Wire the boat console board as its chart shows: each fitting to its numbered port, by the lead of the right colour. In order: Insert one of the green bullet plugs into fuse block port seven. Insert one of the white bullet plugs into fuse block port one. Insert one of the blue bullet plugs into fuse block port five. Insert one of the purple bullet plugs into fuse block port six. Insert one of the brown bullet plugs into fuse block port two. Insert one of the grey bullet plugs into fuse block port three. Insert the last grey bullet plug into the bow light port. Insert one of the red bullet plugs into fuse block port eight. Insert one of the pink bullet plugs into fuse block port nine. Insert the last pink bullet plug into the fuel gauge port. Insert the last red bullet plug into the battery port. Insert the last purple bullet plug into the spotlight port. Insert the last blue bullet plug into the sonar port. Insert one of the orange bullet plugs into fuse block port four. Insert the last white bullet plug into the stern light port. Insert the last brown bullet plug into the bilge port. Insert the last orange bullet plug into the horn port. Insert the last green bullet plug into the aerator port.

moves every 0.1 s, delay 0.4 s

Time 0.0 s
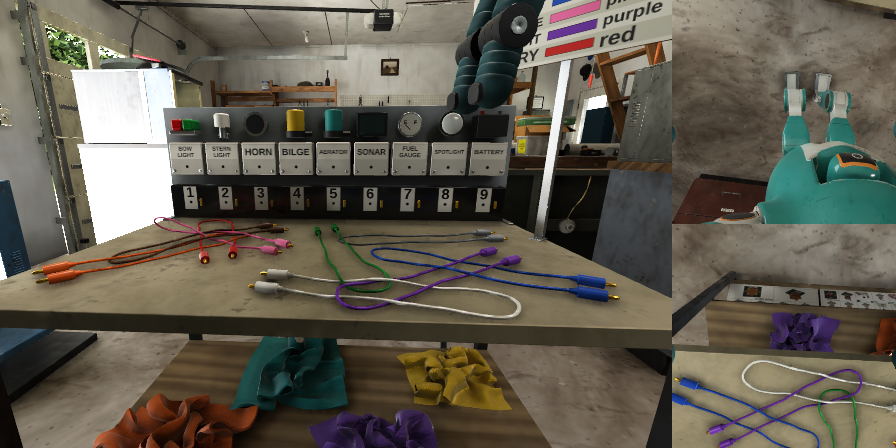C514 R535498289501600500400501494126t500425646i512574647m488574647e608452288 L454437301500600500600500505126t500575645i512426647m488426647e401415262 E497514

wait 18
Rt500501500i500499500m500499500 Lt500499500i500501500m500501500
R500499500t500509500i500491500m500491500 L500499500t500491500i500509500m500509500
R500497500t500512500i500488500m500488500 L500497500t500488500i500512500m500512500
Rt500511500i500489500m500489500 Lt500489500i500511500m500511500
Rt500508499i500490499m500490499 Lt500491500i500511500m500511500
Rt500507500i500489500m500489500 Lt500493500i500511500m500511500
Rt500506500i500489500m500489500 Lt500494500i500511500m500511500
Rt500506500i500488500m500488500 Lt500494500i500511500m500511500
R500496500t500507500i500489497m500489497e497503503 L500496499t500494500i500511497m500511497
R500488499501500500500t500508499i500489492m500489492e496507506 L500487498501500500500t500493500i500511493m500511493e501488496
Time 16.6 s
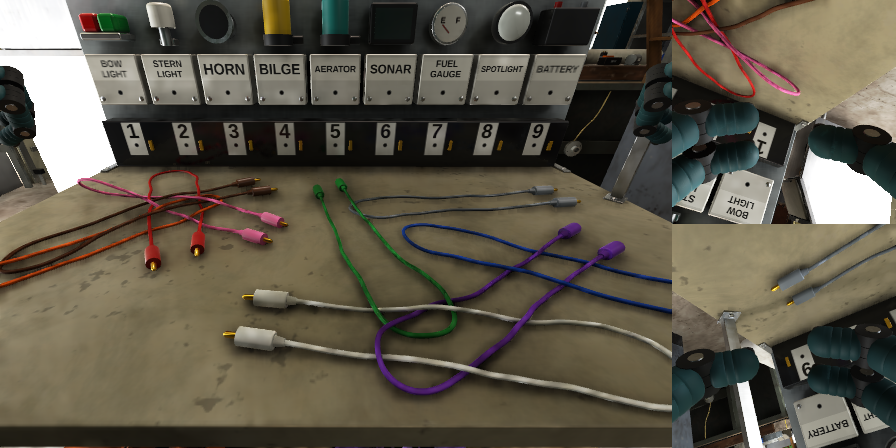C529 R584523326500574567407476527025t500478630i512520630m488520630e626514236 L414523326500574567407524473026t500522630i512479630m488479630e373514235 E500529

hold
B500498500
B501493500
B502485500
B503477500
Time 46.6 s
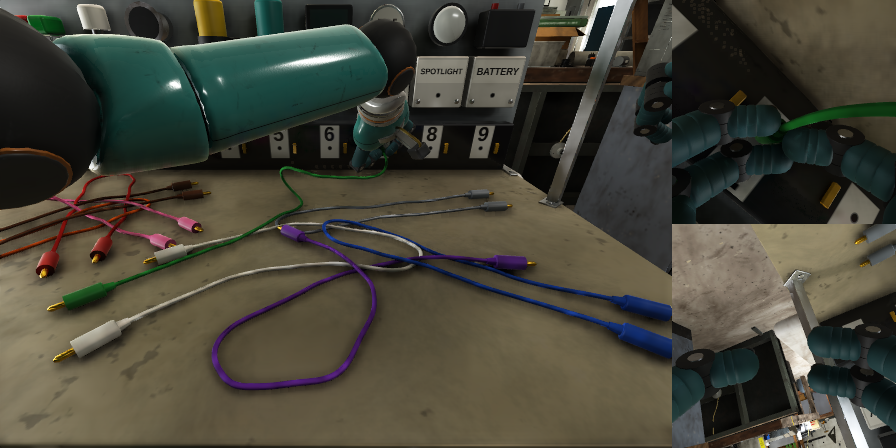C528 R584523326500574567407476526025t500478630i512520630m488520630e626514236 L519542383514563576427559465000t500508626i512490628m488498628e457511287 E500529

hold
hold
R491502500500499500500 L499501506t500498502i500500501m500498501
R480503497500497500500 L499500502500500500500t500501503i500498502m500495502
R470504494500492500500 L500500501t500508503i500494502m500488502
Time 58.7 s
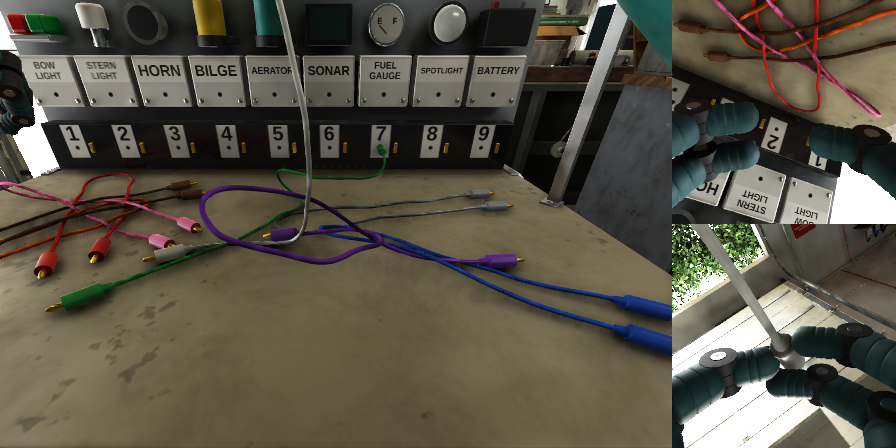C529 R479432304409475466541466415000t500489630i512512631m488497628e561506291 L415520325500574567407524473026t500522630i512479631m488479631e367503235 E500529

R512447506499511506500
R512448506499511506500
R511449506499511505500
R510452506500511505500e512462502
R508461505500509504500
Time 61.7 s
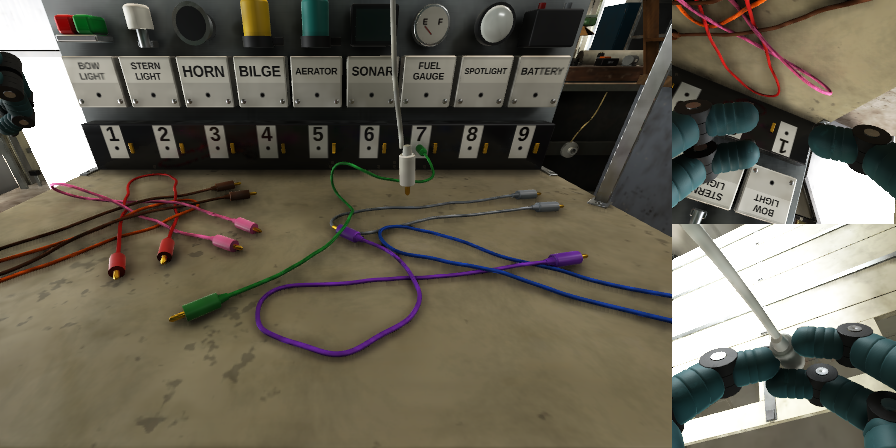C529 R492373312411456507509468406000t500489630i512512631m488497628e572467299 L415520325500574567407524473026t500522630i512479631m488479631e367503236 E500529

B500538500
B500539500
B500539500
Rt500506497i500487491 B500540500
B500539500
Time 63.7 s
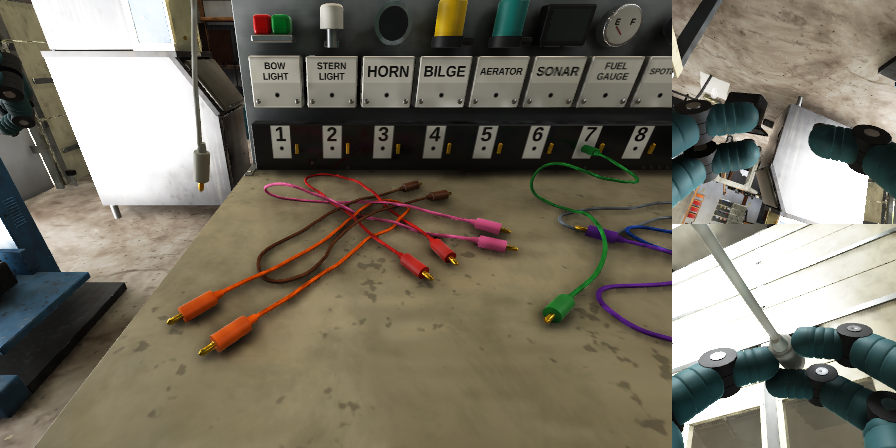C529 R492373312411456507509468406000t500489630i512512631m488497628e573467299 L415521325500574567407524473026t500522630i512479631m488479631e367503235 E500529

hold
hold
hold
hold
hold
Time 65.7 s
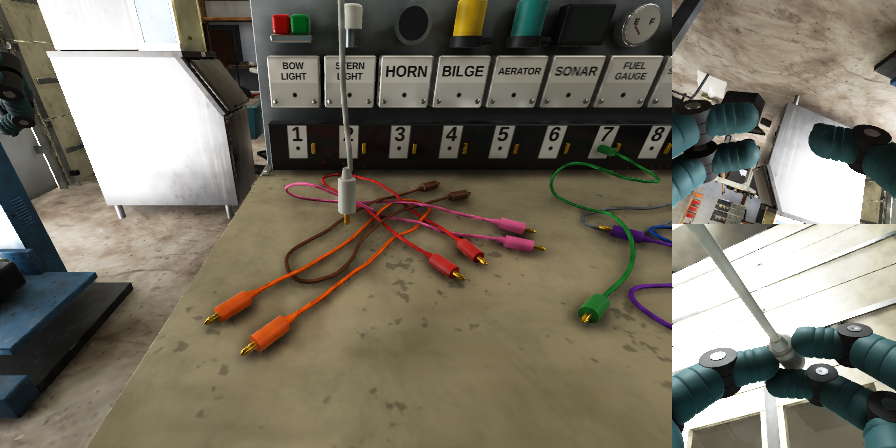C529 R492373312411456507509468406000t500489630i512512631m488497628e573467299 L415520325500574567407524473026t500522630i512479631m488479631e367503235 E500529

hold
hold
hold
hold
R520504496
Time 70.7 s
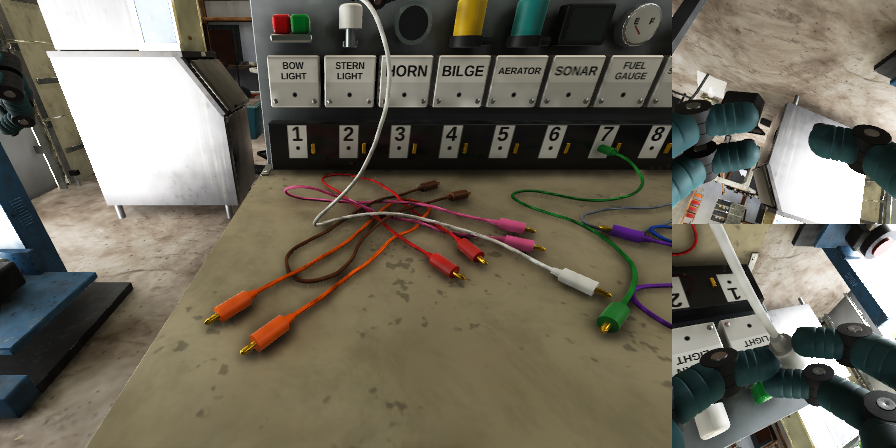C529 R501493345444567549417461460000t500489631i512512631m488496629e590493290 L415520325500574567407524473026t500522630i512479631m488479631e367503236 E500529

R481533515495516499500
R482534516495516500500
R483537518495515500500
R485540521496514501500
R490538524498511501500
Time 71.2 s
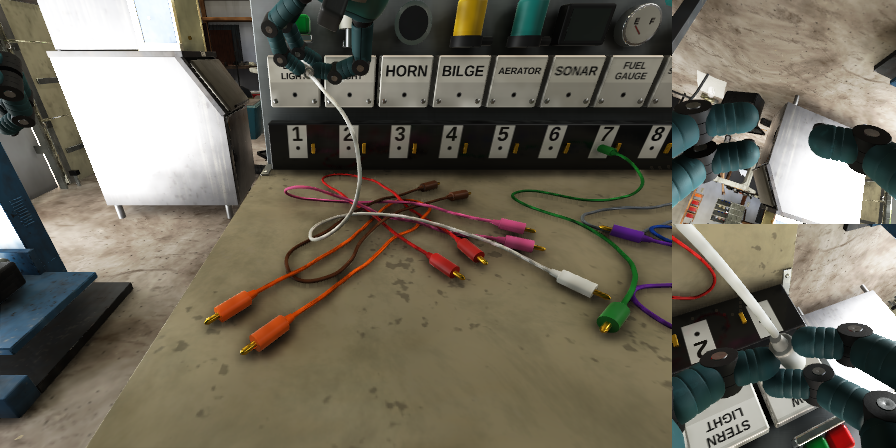C529 R490512353463574556408460493000t500489631i512512631m488496629e574498293 L415520325500574567407524473026t500522630i512479631m488479631e367503236 E500529

R496535526499508500500
R499528527500505500500
R500522527501504500500
R500514524
R500508520
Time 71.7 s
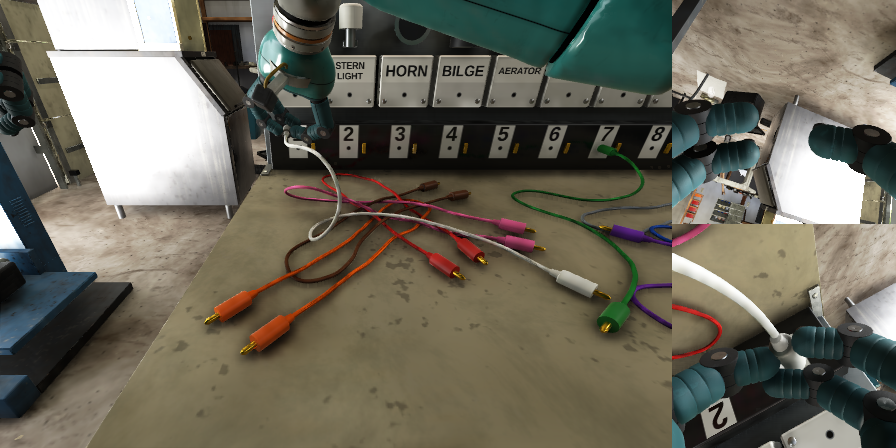C529 R482532364478579557410461520000t500489631i512512631m488496629e557502293 L415520325500574567407524473026t500522630i512479631m488479631e367503236 E500529

R501503512
Rt500515491i500480486m500493494
Rt500511494i500482488m500495496
Rt500508496i500485490m500498497
R500500501t500507497i500486491m500499498
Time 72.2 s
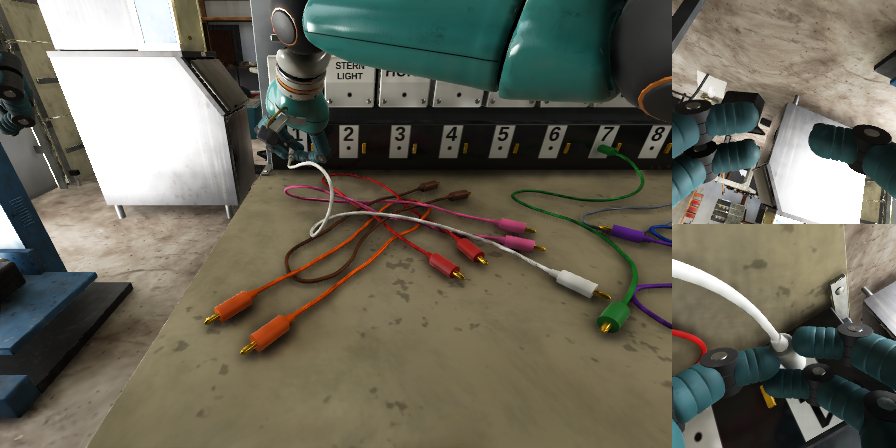C529 R482542377482579559412461526000t500489631i512512631m488496629e547501293 L415520325500574567407524473026t500522630i512479631m488479631e367503235 E500529

R501499505499501500500
R502498509498501501500
R502499509
R501500507
R500500507
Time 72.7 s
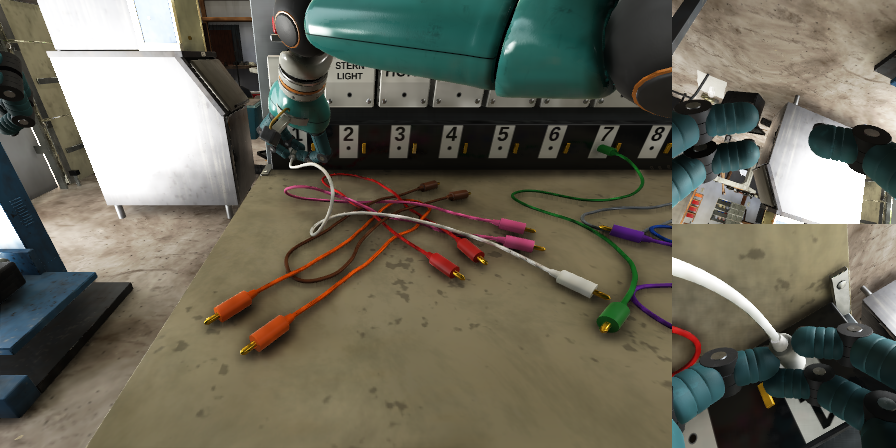C529 R482543378482579559412461526000t500489631i512512631m488496629e547500293 L415520325500574567407524473026t500522630i512479631m488479631e367503235 E500529

R500499508
R500499508t500509496i500485490m500496497
R500499506t500508496i500488492m500497497
R501500504t500503499i500496498m500499499
R501500502t500499500i500501500m500501500
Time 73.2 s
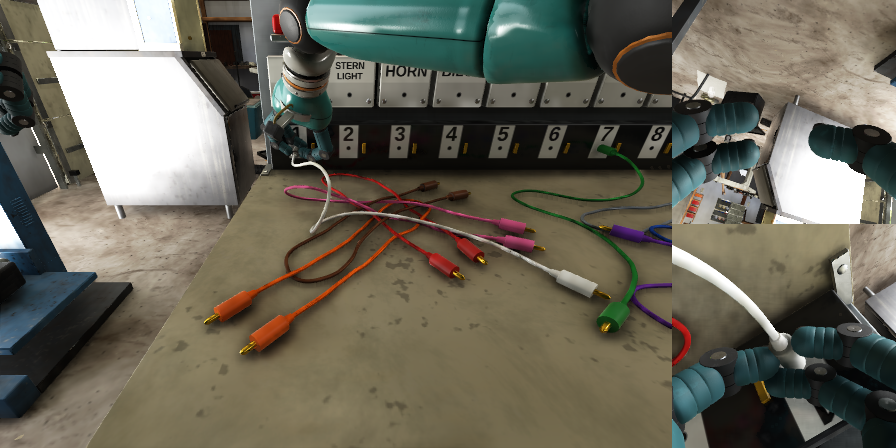C529 R483542382482580558412461527000t500489631i512512631m488497629e543497294 L415520325500574567407524473026t500522630i512479631m488479631e367503236 E500529

R501501500t500498500i500502500m500503500
R501501499500501500500t500496500i500504500m500504500
R500501497503505502500t500495500i500505500m500505500
R500501496507509505500t500497499i500505500m500514501
R500502495509510507500i500501500m500514502
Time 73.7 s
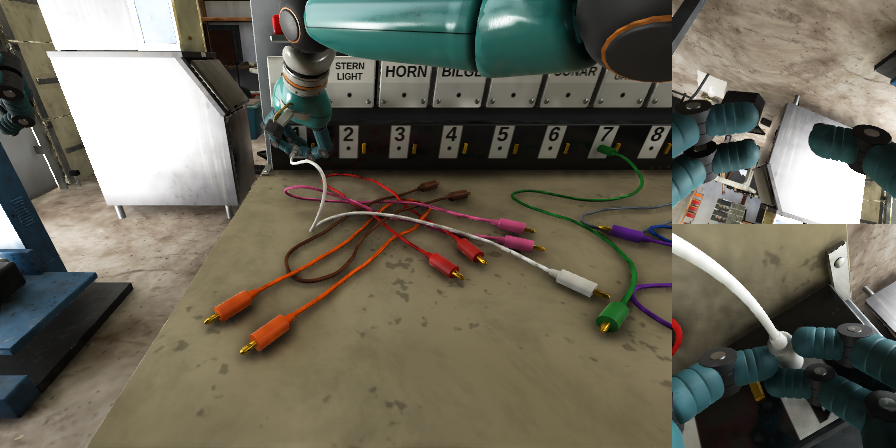C529 R482542384482580558412461527000t500488631i512512630m488497629e542496294 L415520325500574567407524473026t500522630i512479631m488479631e367503236 E500529

R500502495510510507500t500508499i500495500m500501502
R500503495510511507500i500495500m500497501
R499503495509510507500i500495500
R499502497505506504500t500502500i500495500m500497500
R499500499502502501500t500503497i500497498m500498499
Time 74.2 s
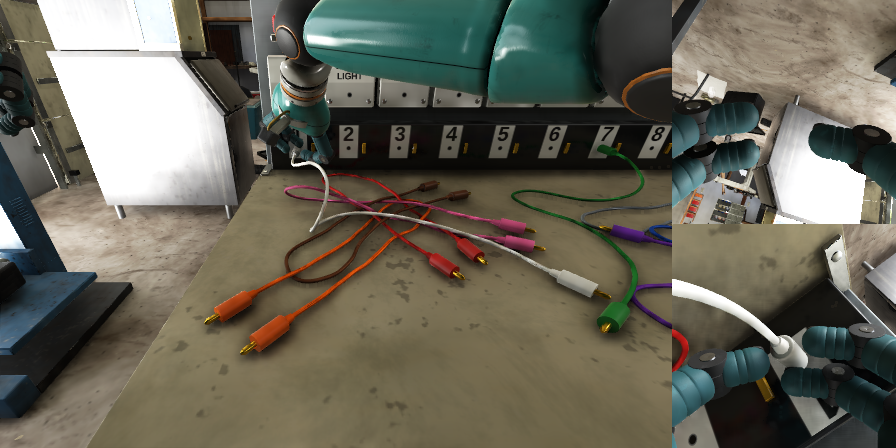C529 R483542382484573566418453532012t500484630i512518631m488508629e546502292 L415520325500574567407524473026t500522630i512479631m488479631e367503235 E500529

Rt500509493i500492495m500493496
Rt500512491i500490494m500491494
R500500503t500509494i500494496m500494496
R499499505t500509495i500492497m500495498
R499497508t500506498i500494498m500498499
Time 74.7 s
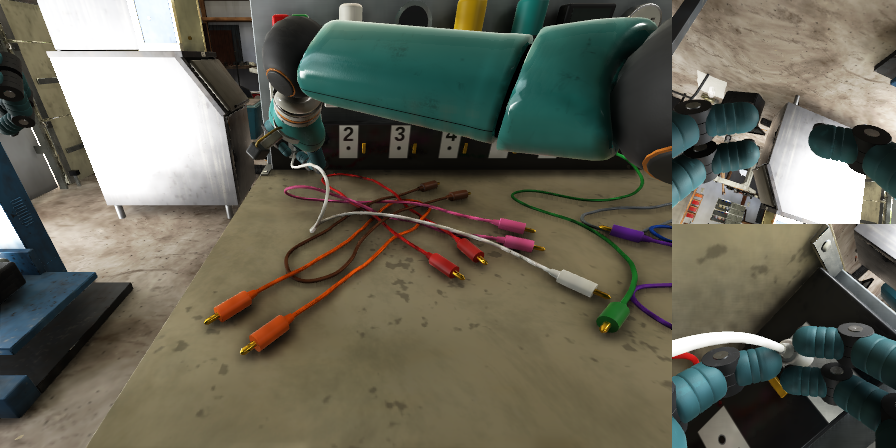C529 R483543381487563576428441536002t500490630i512513631m488505630e548509289 L415520325500574567407524473026t500522630i512479631m488479631e367503235 E500529

R499497511t500503499i500497499m500499500
R500498513t500501501i500499500m500501501
R501498515m500502502
R501498515
hold
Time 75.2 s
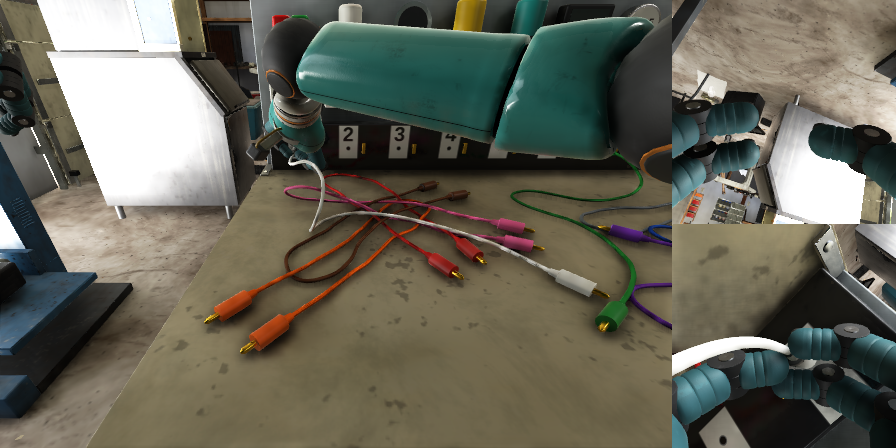C529 R483543381487563576428442537000t500493626i512510629m488500628e547508290 L415520325500574567407524473026t500522630i512479631m488479631e367503236 E500529

hold
R503499515
R504500515
R505501516
R506502516
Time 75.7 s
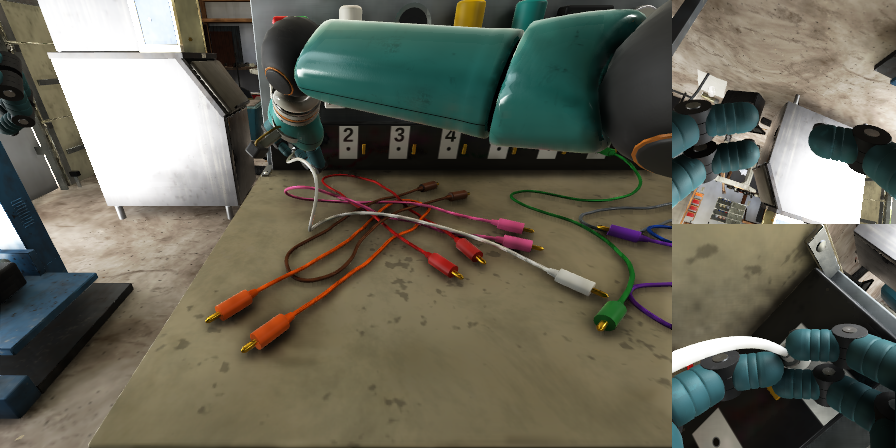C528 R482543382487564576428441536000t500491625i512509628m488501628e546508290 L415520325500574567407524473026t500522630i512479631m488479631e367503236 E500529

hold
hold
hold
hold
hold
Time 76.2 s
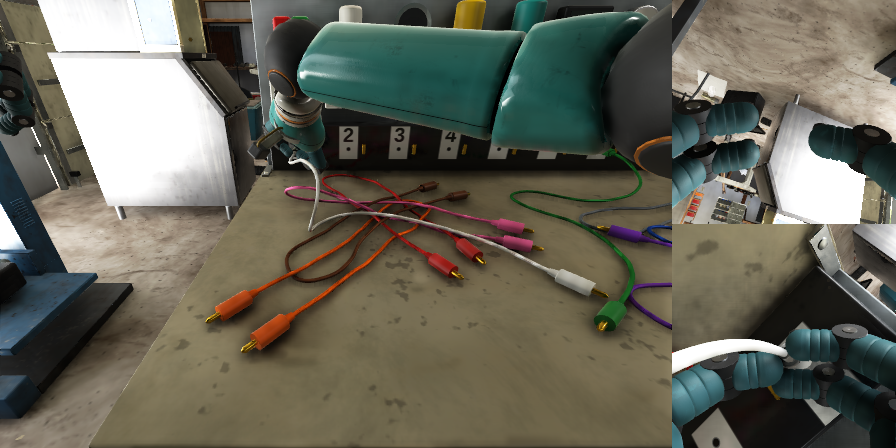C528 R483543383487563576428441536000t500491626i512509628m488501628e547508290 L415520325500574567407524473026t500522630i512479631m488479631e367503236 E500529

R501500506t500502501i500501502m500503501
R500500502500500501500t500497503i500505503m500510503
R500500501t500490504i500510503m500514502
R500499500t500487504i500511503m500514502
R499492496t500490501i500512503m500517503
R500484489m500515501e509497503
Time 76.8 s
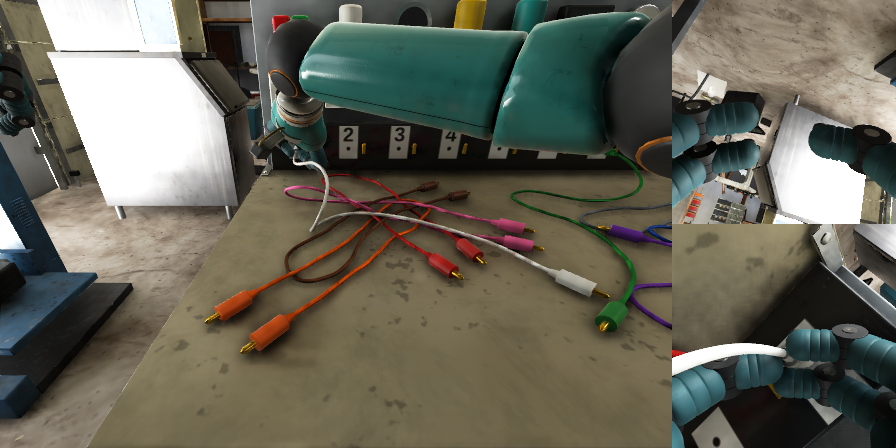C529 R483543383487563576428441536000t500491627i512509628m488501628e547508290 L415520325500574567407524473026t500522630i512479631m488479631e367503236 E500529

R506476481500500499500i500502500m500508501
R512472474499500498500m500502500
R523479469498499497500m500498500
R534488467498498496500
R541496467498498495500
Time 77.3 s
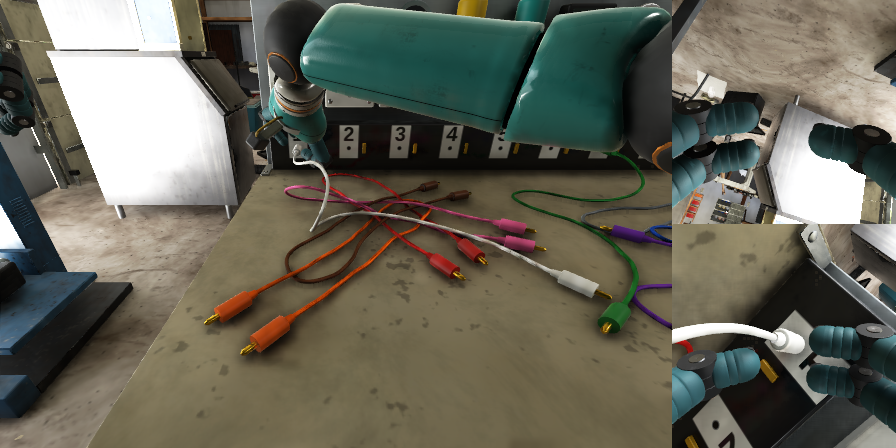C529 R483538379486563576428441536026t500478630i512521631m488521631e550508290 L415520325500574567407524473026t500522630i512479631m488479631e367503235 E500529

R543499467498498495500
R545499470498498495500
R547498474497498494500e546498488
R549496478497498494500
R550495480498497494500
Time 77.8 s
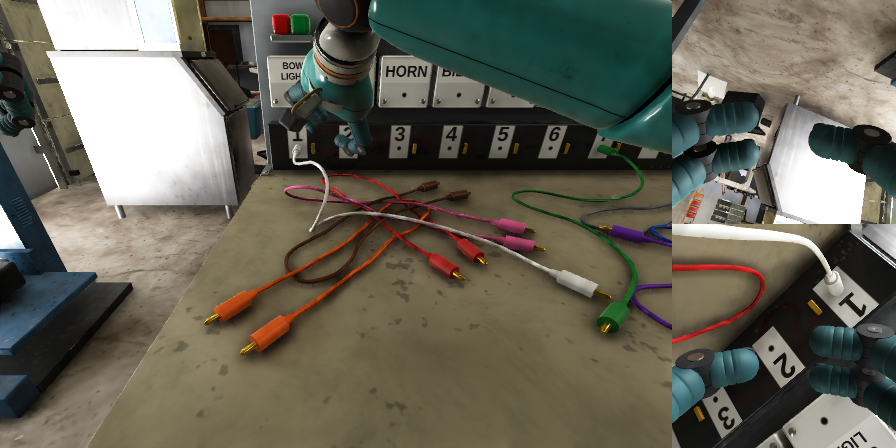C529 R499530361488566575423446535026t500478630i512521631m488521631e568512288 L415521325500574567407524473026t500522630i512479631m488479631e367503235 E500529

R551494481498497494500
R551493482498498495500
R551494482498498495500
R551494482498498494500
R550493482498498494500
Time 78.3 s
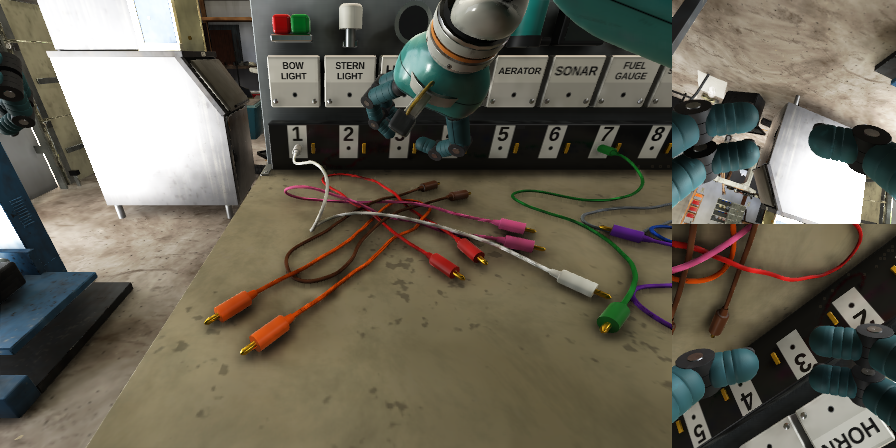C529 R525529348492569572416456533026t500478630i512521631m488521631e593511280 L415520325500574567407524473026t500522630i512479631m488479631e367503235 E500529

R550493482498497494500
R550494482498497494500e540468464
R550494482498498495500
R549494482499499495500
R547493483499498496500
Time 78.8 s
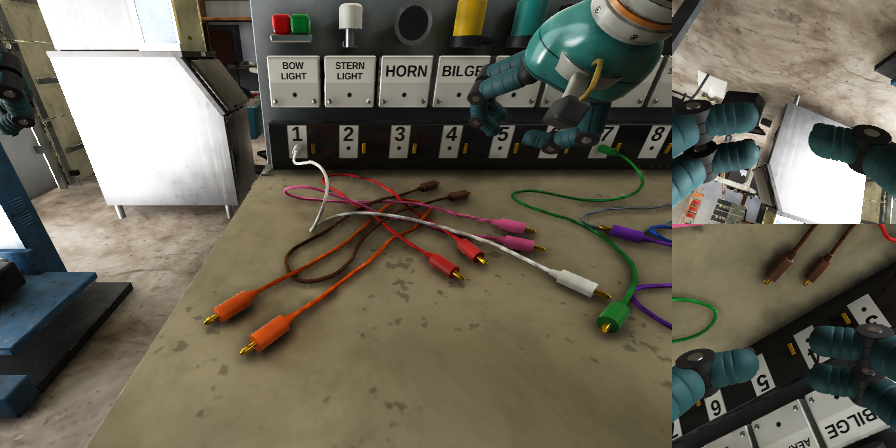C529 R552525338496572569411466530026t500478630i512521631m488521631e616503266 L415520325500574567407524473026t500522630i512479631m488479631e367503235 E500529

R540494486499499497500
R532495489
R518498494
R506499498500500500500
hold
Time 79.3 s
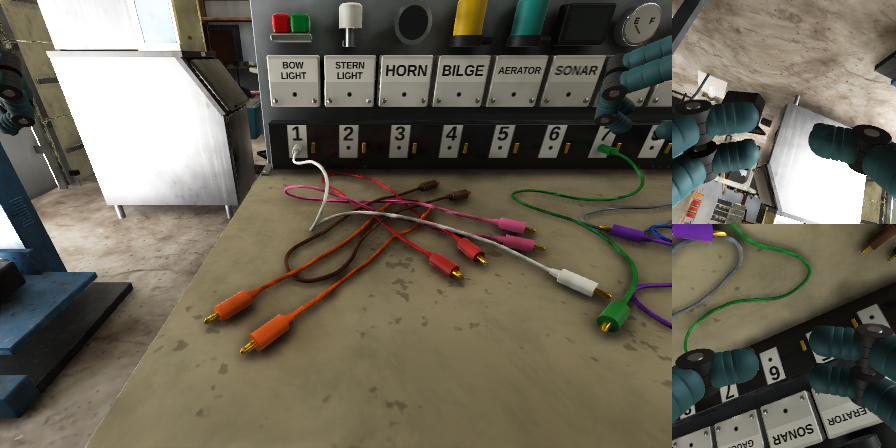C529 R579521328500574567407475527026t500478630i512521631m488521631e635483244 L415520325500574567407524473026t500522630i512479631m488479631e367503235 E500529

hold
hold
B500499500
B500496500
B500492500
R501501500 B500488500
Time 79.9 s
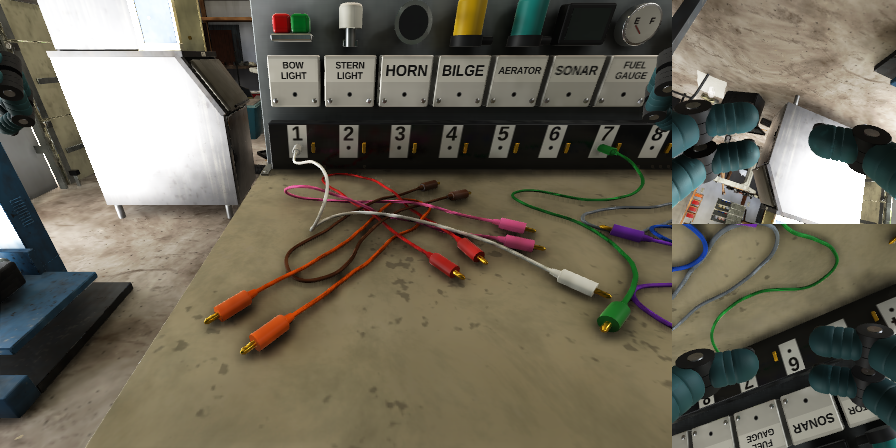C529 R585521326500574567407476527026t500478630i512521631m488521631e639472235 L415520325500574567407524473026t500522630i512479631m488479631e367503236 E500529

B500485500
B500482500
B500480500
B500477500
B500474500
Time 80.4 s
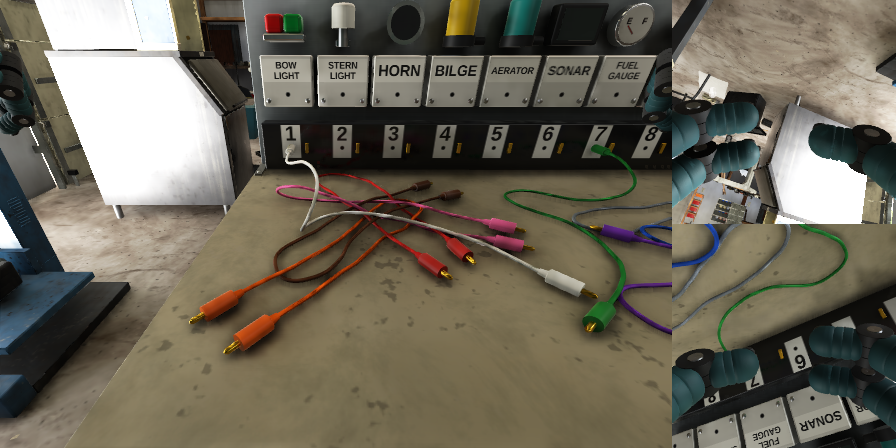C529 R585521326500574567407476528026t500478630i512521631m488521631e639472235 L415520325500574567407524473026t500522630i512479631m488479631e367503236 E500529

B500472500
B500470500
B500467500
B500465500
B499464500
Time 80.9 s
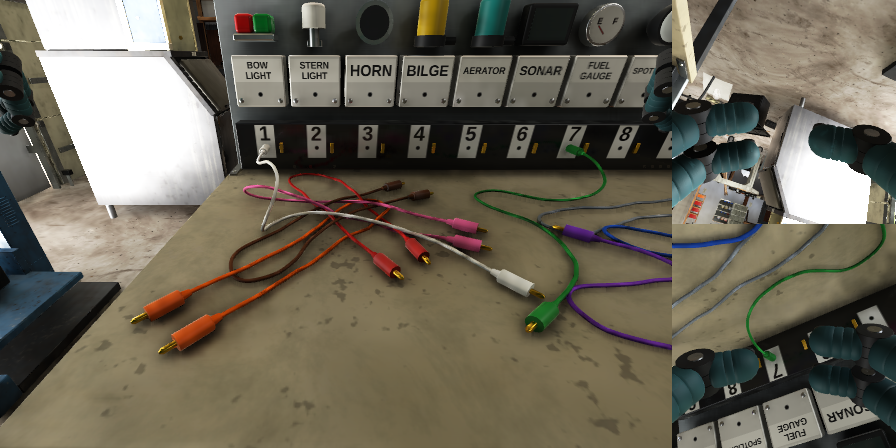C529 R585521326500574567407476528026t500478630i512521631m488521631e637472235 L415520325500574567407524473026t500522630i512479631m488479631e366503236 E500529

B499463500
B500463500
B500462500
B500461500
B500460500
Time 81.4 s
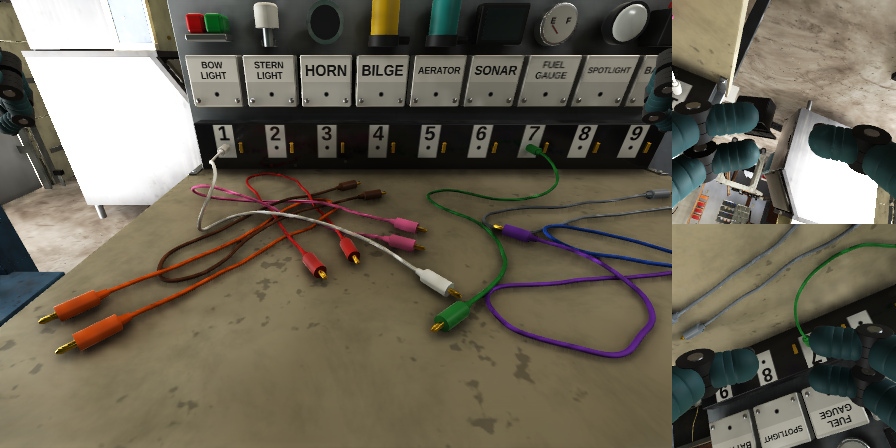C529 R585521326500574567407476528026t500478630i512521631m488521631e636472235 L415520325500574567407524473026t500522630i512479631m488479631e365503236 E500529

R500500500 B500461500
B500461500
B500462500
B500463500
B500464500
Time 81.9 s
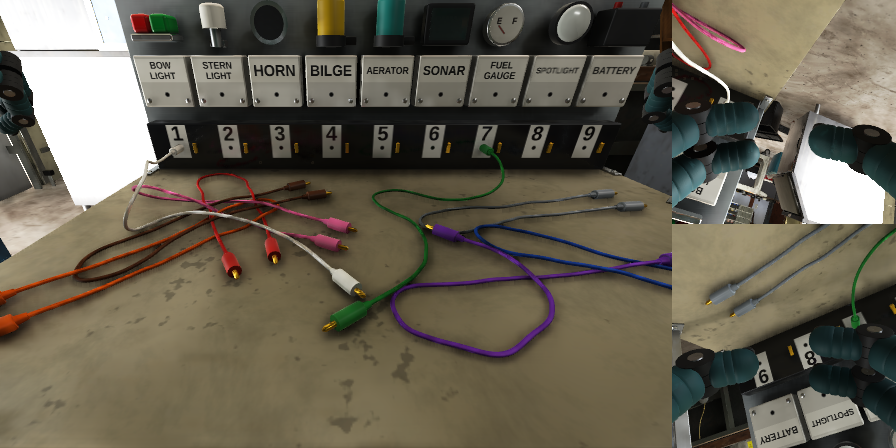C529 R585521326500574567407476528026t500478630i512521631m488521631e636472235 L415520325500574567407524473026t500522630i512479631m488479631e365503236 E500529

B500466500
B500468500
B500469500
B500471500
B500474500
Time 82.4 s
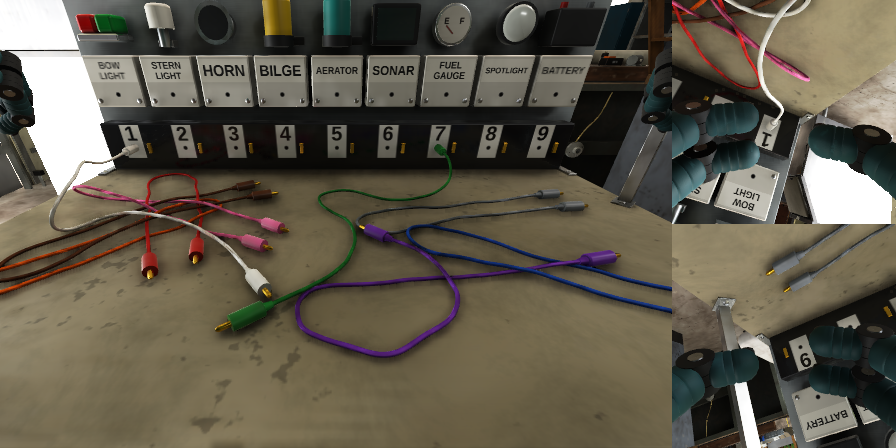C529 R585521326500574567407476528026t500478630i512521631m488521631e638472235 L415520325500574567407524473026t500522630i512479631m488479631e367503236 E500529

B499477500
B499479500
B500482500
B500485500
B500489500
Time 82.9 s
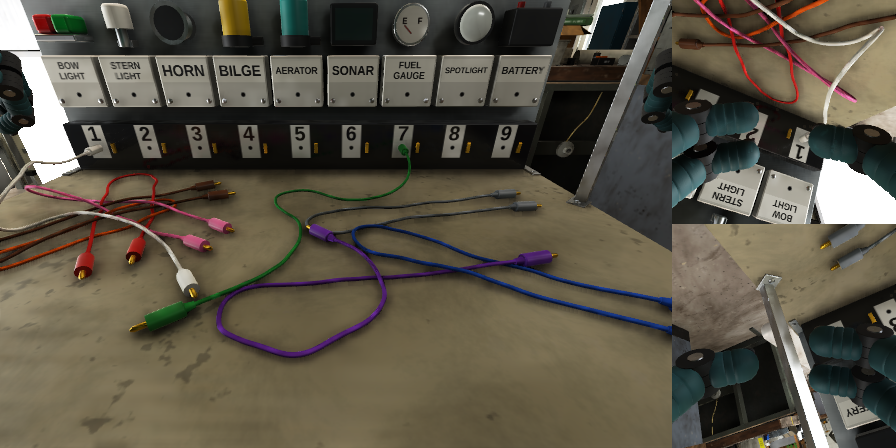C529 R585521326500574567407475528026t500478630i512521631m488521631e637472235 L415520325500574567407524473026t500522630i512479631m488479631e366503236 E500529

B500492500
B500495500
hold
hold
hold
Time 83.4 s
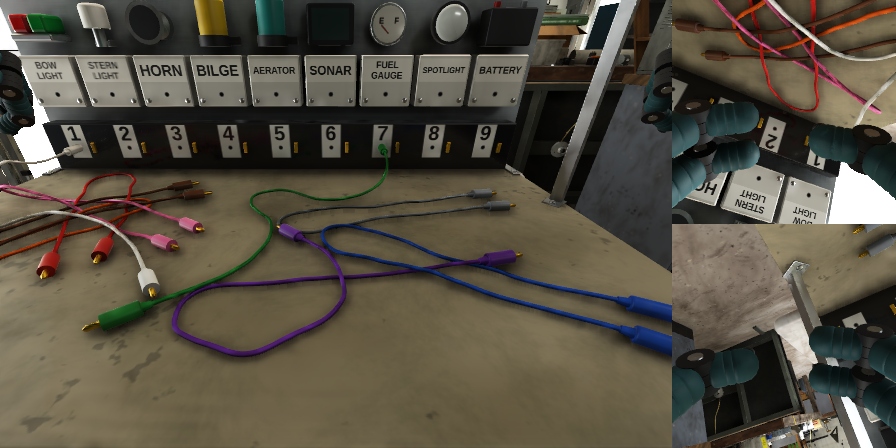C529 R585521326500574567407475528026t500478630i512521631m488521631e638472235 L415520325500574567407524473026t500522630i512479631m488479631e367503235 E500529

L509501497500501500500
L521502494500502500500
L532503492500506500500
L539504490500510501500
L542505489500515501500
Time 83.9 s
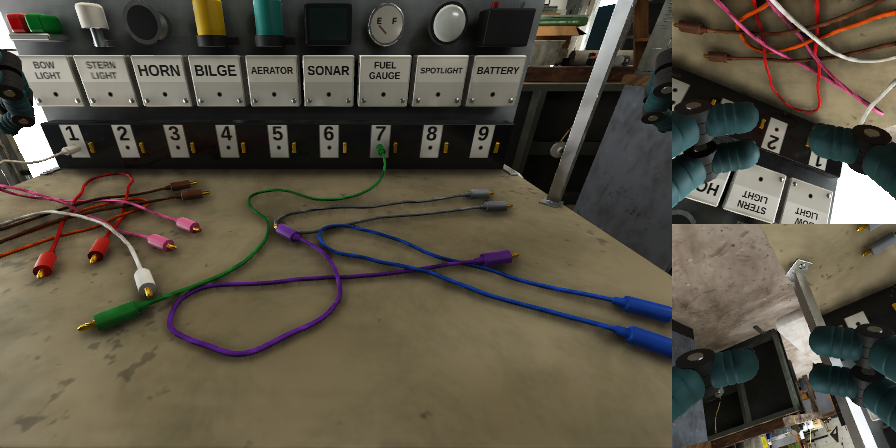C529 R585521326500574567407476528026t500478630i512521631m488521631e639472235 L416520325500574567407524473026t500522630i512479631m488479631e367503236 E500529

L541505489500518500500
L540504489500519500500
L539504489500519500500
L539504490500519500500
L540505489500519501500e512509514
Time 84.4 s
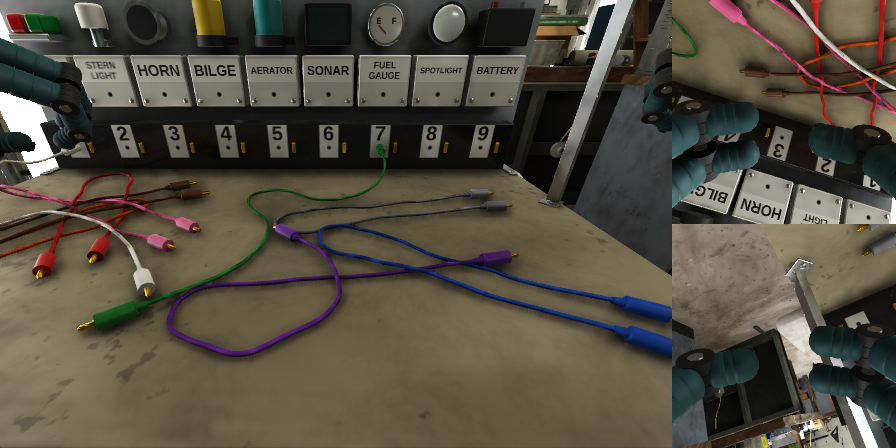C529 R585521326500574567407476528026t500478630i512521631m488521631e638472235 L435522320511574566403523491026t500522630i512479631m488479631e371506242 E500529

L540504489501519501500e514510516
L539504490501519500500
L539505490500519500500
L540504490500518500500
L540505490500519500500
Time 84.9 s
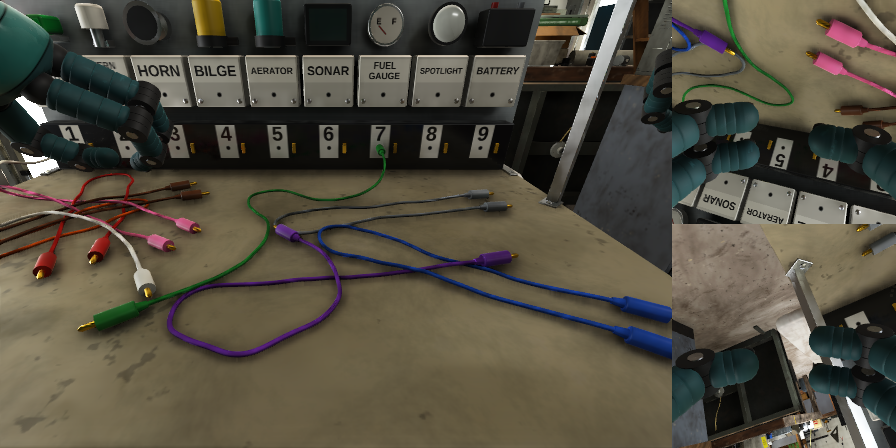C529 R585521326500574567407476528026t500478630i512521631m488521631e638472235 L457525314533574558406522525026t500522630i512479631m488479631e375509249 E500529

L540505490500519500500
L539504490501519500500
L539504490501519500500
L540504490501518500500
L540504490500518501500e528506520
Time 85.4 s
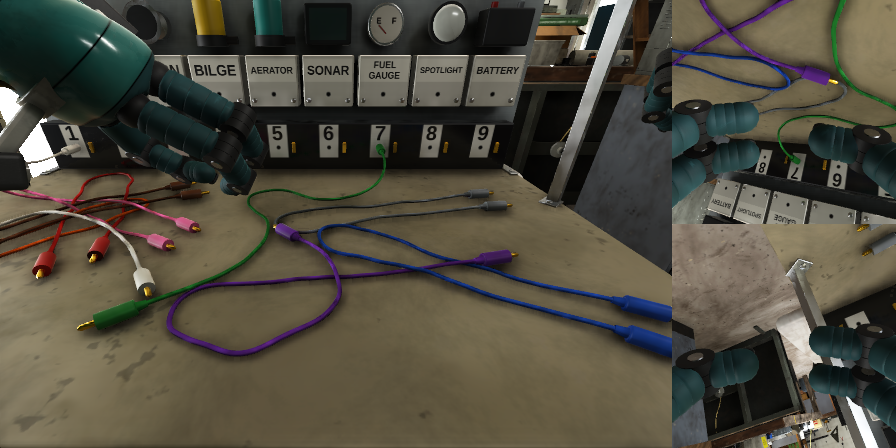C529 R585521326500574567407476528026t500478630i512521631m488521631e638472235 L479527308550574544420521556026t500522630i512479631m488479631e384513259 E500529

L540504490500519501500
L540505490501519500500
L540505490501519500500
L540504490501519500500
L540504490501518500500
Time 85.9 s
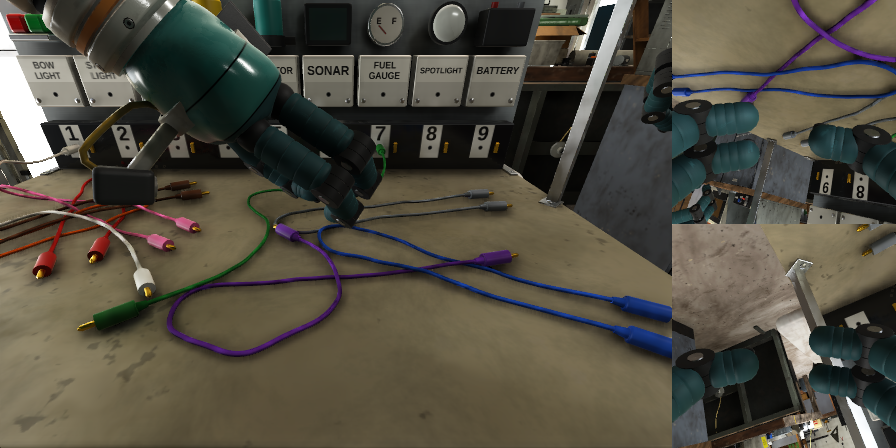C529 R585521326500574567407476528026t500478630i512521631m488521631e638472235 L501530302562574525444519581026t500522630i512479631m488479631e397516270 E500529

L540504490500518499500
L540504491500519499500
L541505491501519500500
L542505490501518500500
L543506489501517500500
